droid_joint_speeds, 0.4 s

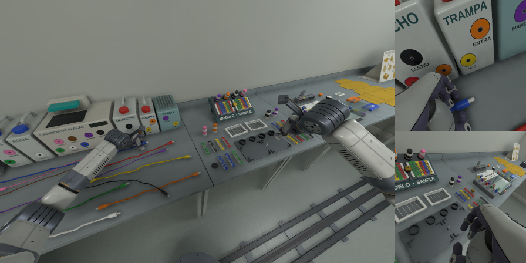R joints 39 62 -26 123 43 -96 84, 528 -341 196, 20 22 -96, 74 -67 0, 13, tips 18 27 107, 18 67 107, 6 44 74, -10 40 66, -22 39 60. L joints 32 42 -33 89 31 -60 58, 645 316 -5, 13 -27 -95, -91 -42 0, 12, tips 17 -28 106, 18 -67 107, 6 -44 74, -10 -40 66, -22 -39 59. Torso joints 713. Base. Head 0 43. Camera 132 -1 581, 73 0 -68, 0 -100 0

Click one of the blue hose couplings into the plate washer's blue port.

[-0.01, 0.01, 0.01, 0.01, 0.01, 0.01, 0.01, 0.86, 0.000, 0.000, 0.000, 0.000, 0.000, 0.000, 0.000, 0.000, 0.000, 0.000, 0.000, 0.000, 0.000, 0.000, 0.000, 0.01, 0.02, 0.01, 0.04, 0.01, -0.04, 0.01, 0.86, -0.001, 0.002, 0.002, 0.000, 0.000, 0.000, 0.000, 0.000, 0.000, 0.000, 0.000, 0.000, 0.000, 0.000, 0.000, 0.000, 0.000, 0.000, 0.000, 0.00, 0.00]
